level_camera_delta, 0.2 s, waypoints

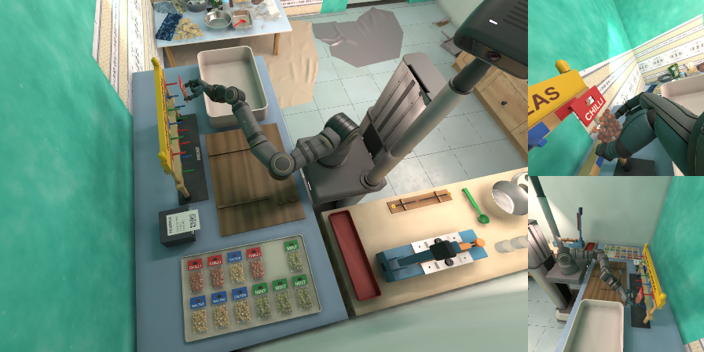R -285 785 749, -92 32 -21, -22 0 98, 32, tips 12 7 104, 13 66 105, 5 37 58. Base. Camera 1001, 3 90 44, 100 -3 0

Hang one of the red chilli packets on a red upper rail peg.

R483502498499499501485t500504500i500497500m500500501 B500500500
